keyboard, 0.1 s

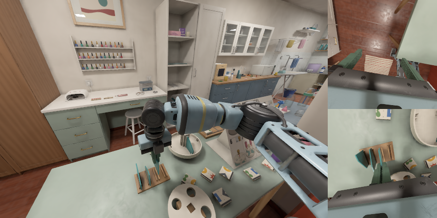R -32 369 300, 0 100 0, 92 0 40, 3. L -478 312 -50, -1 100 1, 93 0 37, 110. Base. Camera 482, 0 44 90, 100 0 0

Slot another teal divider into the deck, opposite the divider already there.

R> d3 r21 w5 x3
